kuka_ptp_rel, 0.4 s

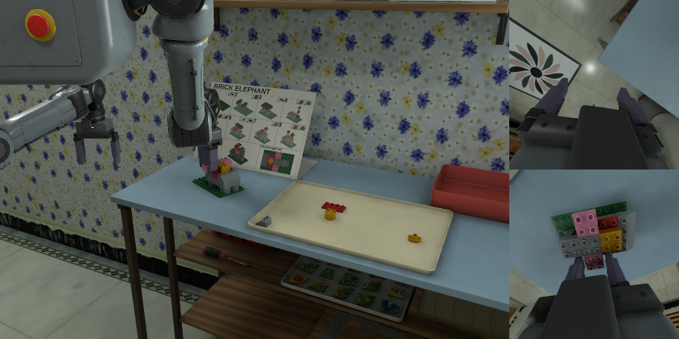R joints 21 -4 -12 69 36 -90 23, 538 -183 83, 0 0 -100, -72 -69 0, 40. L joints 5 -2 -17 97 0 -103 16, 446 125 131, 0 0 -100, 0 -100 0, 94. Torso joints 561. Base. Camera -807 -444 626, 92 8 -38, 8 -100 -1

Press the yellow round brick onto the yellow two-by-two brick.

R: PTP_REL {A1 0.06, A2 0.89, A3 -1.26, A4 1.80, A5 0.66, A6 -2.06, A7 0.22}
R: GRIP(45.4)
L: PTP_REL {A1 0.07, A2 -0.05, A3 -0.04, A4 -0.13, A5 0.01, A6 0.08, A7 0.04}
